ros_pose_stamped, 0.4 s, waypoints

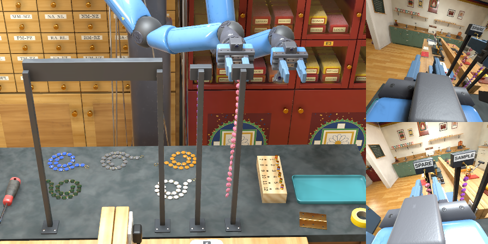R 692 202 452, 100 -6 0, -6 -100 0, 29. L 620 367 398, 100 -5 0, -5 -100 0, 34. Base. Camera 1995 -48 1213, -82 7 -57, 8 100 1
right_pose: {position: {x: 0.6922, y: 0.2025, z: 0.4516}, orientation: {x: 0.707, y: -0.019, z: 0.707, w: 0.020}}
right_gripper: {position: 0.0287}
left_pose: {position: {x: 0.6198, y: 0.3674, z: 0.3979}, orientation: {x: 0.707, y: -0.019, z: 0.707, w: 0.019}}
left_gripper: {position: 0.0345}
base: {forward: 0.0000, left: 0.0000, turn_left: 0.000}

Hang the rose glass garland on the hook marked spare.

right_pose: {position: {x: 0.6862, y: 0.2027, z: 0.4512}, orientation: {x: 0.706, y: -0.019, z: 0.707, w: 0.020}}
right_gripper: {position: 0.0505}
left_pose: {position: {x: 0.6197, y: 0.3673, z: 0.3980}, orientation: {x: 0.707, y: -0.019, z: 0.707, w: 0.019}}
base: {forward: 0.0000, left: -0.0001, turn_left: 0.000}
